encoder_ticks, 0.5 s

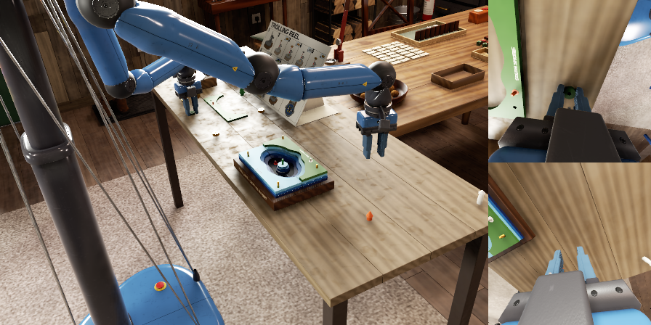R joints 12 49 36 0 -85 -84, 678 -337 123, 0 0 -100, 95 -30 0, 29. L joints 32 4 88 0 -92 -122, 401 418 13, 0 0 -100, -100 -1 0, 23. Torso joints 777. Base. Camera -68 -1200 830, 32 78 -54, 90 -43 -8
2179,2604,2461,2050,1077,1090,29,2415,2093,3052,2049,996,665,23,777,0,0,2048

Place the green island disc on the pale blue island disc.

2180,2605,2459,2050,1078,1090,29,2324,2056,3152,2049,933,756,0,777,0,0,2048
